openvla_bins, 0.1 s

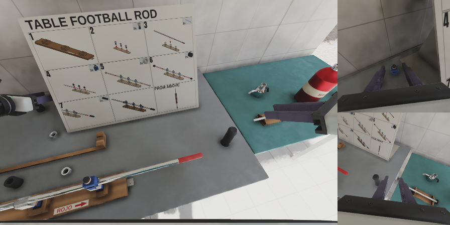R 332 -3 463, -40 -2 92, 82 -45 35, 38. L -534 -76 654, 8 -29 95, 100 8 -6, 62. Base. Head 0 52. Camera 1351, 0 -62 -79

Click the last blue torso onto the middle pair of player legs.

128 128 128 128 128 128 75 128 128 130 128 128 128 123 128 128 128 128 128
